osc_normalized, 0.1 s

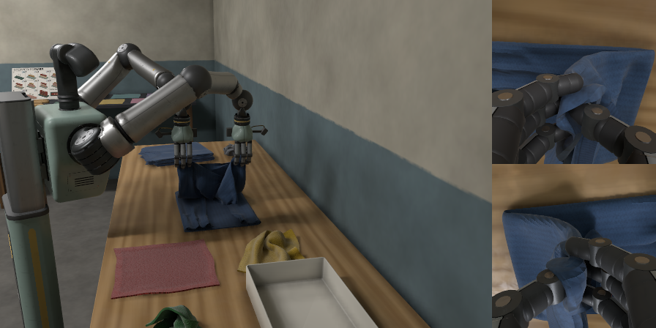R 627 -105 182, 2 7 -100, -33 -94 -7, 1, tips 0 -5 142, 23 2 144, 0 13 147, -23 4 144. L 422 -24 184, -2 1 -100, 33 94 0, 0, tips 0 4 142, 23 -2 143, 0 -14 147, -23 -4 144. Base. Camera -213 -1537 674, 49 82 -29, 86 -52 0

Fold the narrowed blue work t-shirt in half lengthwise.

[-0.014, -0.047, -0.039, 0.013, 0.000, 0.002, 1.00, 0.000, 0.000, 0.000, 0.000, 0.000, 0.000, 0.000, 0.000, 0.000, 0.000, 0.000, 0.000, -0.017, -0.049, -0.039, 0.008, 0.011, 0.000, 1.00, 0.000, 0.000, 0.000, 0.000, 0.000, 0.000, 0.000, 0.000, 0.000, 0.000, 0.000, 0.000, 0.000, 0.000, 0.000]
